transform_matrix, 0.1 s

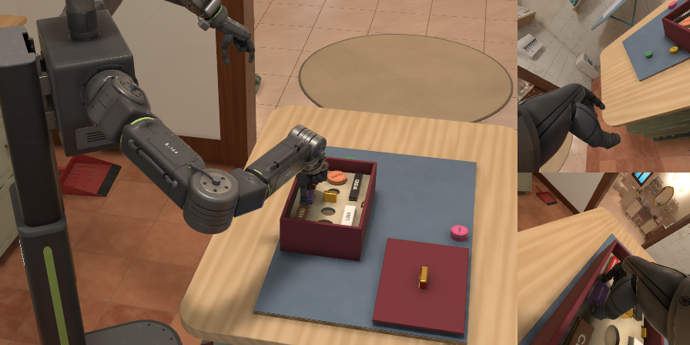R 468 -256 80, -1 -4 -100, 53 84 -4, 29, tips 12 11 104, 12 68 106, 5 37 60, -8 34 52, -18 33 47. L 464 198 212, 0 0 -100, -98 22 0, 32, tips 13 -8 104, 12 -70 106, 5 -37 62, -9 -34 55, -18 -33 50. Base. Camera -162 -1744 1180, 28 79 -54, 94 -34 -2
right matrix: -0.845 0.535 -0.013 0.468 0.535 0.844 -0.041 -0.256 -0.011 -0.041 -0.999 0.080; gripper: 0.029; thumb: 0.012 0.011 0.104; index: 0.012 0.068 0.106; middle: 0.005 0.037 0.060; ring: -0.008 0.034 0.052; little: -0.018 0.033 0.047
left matrix: -0.219 -0.976 0.001 0.464 -0.976 0.219 -0.001 0.198 0.000 -0.001 -1.000 0.212; gripper: 0.032; thumb: 0.013 -0.008 0.104; index: 0.012 -0.070 0.106; middle: 0.005 -0.037 0.062; ring: -0.009 -0.034 0.055; little: -0.018 -0.033 0.050
base: 0.000 0.000 0.000

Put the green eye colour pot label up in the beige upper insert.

right matrix: -0.845 0.535 -0.013 0.468 0.535 0.844 -0.041 -0.256 -0.011 -0.041 -0.999 0.097; thumb: 0.013 0.011 0.104; index: 0.012 0.068 0.105; middle: 0.005 0.037 0.062; ring: -0.008 0.034 0.053; little: -0.018 0.033 0.049
left matrix: -0.219 -0.976 0.000 0.464 -0.976 0.219 0.000 0.198 0.000 0.000 -1.000 0.212; thumb: 0.012 -0.008 0.104; ring: -0.009 -0.034 0.054; little: -0.017 -0.033 0.050
